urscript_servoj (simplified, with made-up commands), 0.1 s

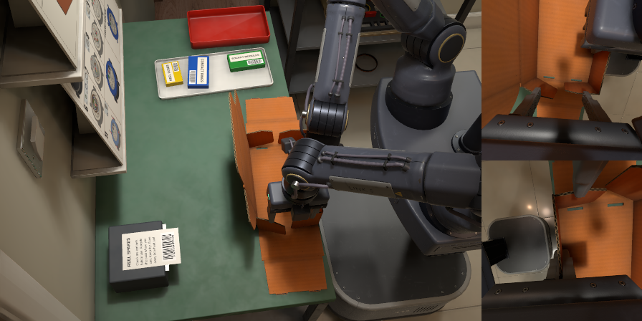R joints -18 47 24 108 -42 41 -17, 366 62 21, 1 17 -98, 100 -3 0, 3. L joints 2 29 18 105 -32 57 -56, 438 151 83, -1 -3 -100, -100 0 1, 75. Torso joints 425. Base. Camera 621 554 1035, -8 -49 -87, -99 12 3
right: servoj([-0.3102, 0.8247, 0.4255, 1.8899, -0.7280, 0.7183, -0.2992])
right: rq_move(249)
left: servoj([0.0360, 0.5070, 0.3117, 1.8249, -0.5537, 1.0010, -0.9802])
left: rq_move(81)
set_torso([0.425])
set_base([0.000, 0.000, 0.0000])

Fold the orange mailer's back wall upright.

right: servoj([-0.3112, 0.8390, 0.4137, 1.8891, -0.7354, 0.7066, -0.2890])
right: rq_move(255)
left: servoj([0.0407, 0.5057, 0.3061, 1.8668, -0.5628, 0.9544, -0.9663])
left: rq_move(120)
set_torso([0.424])
set_base([0.000, 0.000, 0.0003])
